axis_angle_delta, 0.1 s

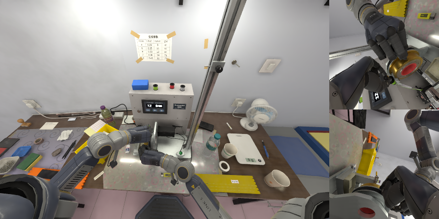R 360 120 952, 83 42 -37, -39 91 14, 0, tips 21 44 80, 18 42 122, 6 43 75, -10 40 66, -22 39 59. L 427 121 1010, 82 -1 -57, 6 100 7, 6, tips 15 -31 125, 16 -60 125, 6 -45 70, -10 -42 62, -21 -40 56. Base. Head 3 46. Camera 105 5 1504, 70 3 -71, 5 -100 0

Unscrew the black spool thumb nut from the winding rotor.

right position: 1.5 -0.4 -0.3; rotation: -0.20 -0.43 -0.88 1.4; thumb: 0.0 0.0 -0.1; index: 0.2 -0.7 -0.3; middle: 0.0 0.0 0.0; ring: 0.0 0.0 0.1; little: 0.0 0.0 0.0
left position: 0.2 0.0 -0.1; rotation: 0.03 1.00 0.03 0.2; gripper: 1.0; thumb: -0.1 0.2 0.0; index: 0.1 -0.3 0.0; middle: 0.0 0.0 0.0; ring: 0.0 0.0 0.0; little: 0.0 0.0 0.0
base: 0.0 0.0 0.0
head: 0.1 0.0
